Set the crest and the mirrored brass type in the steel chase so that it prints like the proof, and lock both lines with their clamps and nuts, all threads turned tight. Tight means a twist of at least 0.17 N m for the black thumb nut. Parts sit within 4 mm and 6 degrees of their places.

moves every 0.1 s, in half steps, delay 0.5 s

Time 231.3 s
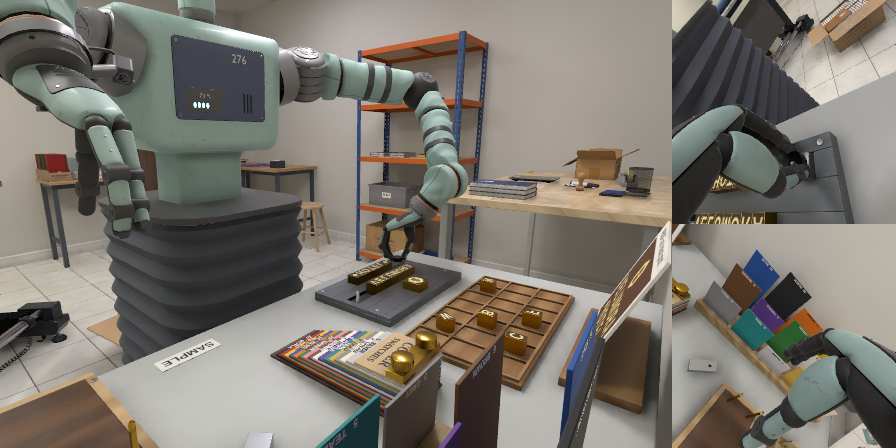C513 R455515325500600500576500435081t513490603i518589604m503590605e363462330 L536568462499600500596501473014t518475604i517448605m505448604e554472502

L502498501500522500500
L502498501501524498500
L501498503501524498500t493464480
L502498501500524500500
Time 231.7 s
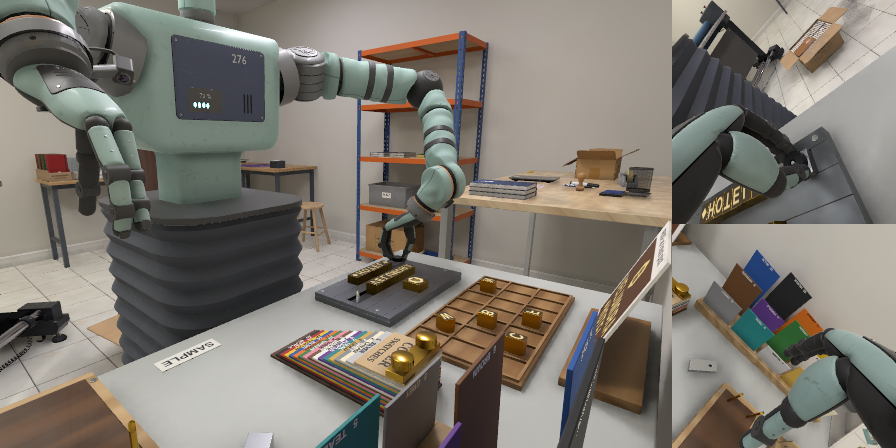C513 R455515325500600500576500435081t513490603i518589604m503590605e363462330 L536568462500600500588500452015t519475604i517448605m507448605e555472497

L502498501500524500500
L502498501499524497500
L500498500499522497500t491463479
L500498500501514498500
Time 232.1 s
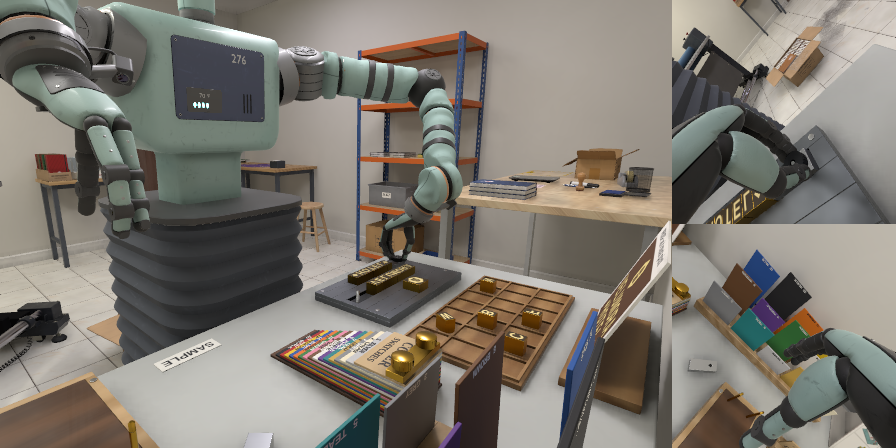C513 R455515325500600500576500435081t513490603i518589604m503590605e363462330 L536568462500600500578500438015t519475604i517448605m507448605e556472494

hold
hold
Lt493464480i499521490m497518490
Lt496471487i500518493m498514493
